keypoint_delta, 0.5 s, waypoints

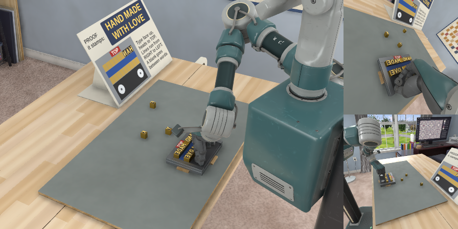R 78 835 958, 0 100 -3, -21 3 98, 12, tips 15 28 125, 15 66 126, 6 43 74, -10 40 66, -21 39 59. Camera 885, 0 58 82, 100 0 0

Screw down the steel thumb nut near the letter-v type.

R502501500480500513510499487t502517495i502486495m500500497r500500496l501500497
